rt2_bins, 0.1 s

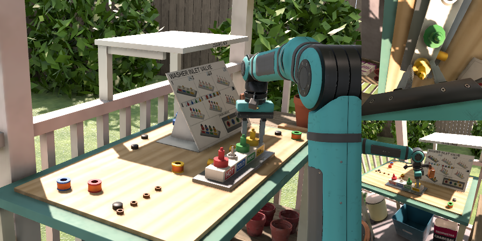R 672 -288 73, 0 1 -100, 50 87 0, 41. Base. Camera -384 609 517, 83 -49 -27, -51 -86 2

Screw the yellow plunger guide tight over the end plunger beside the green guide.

0 128 128 128 128 128 85 167 128 128 128
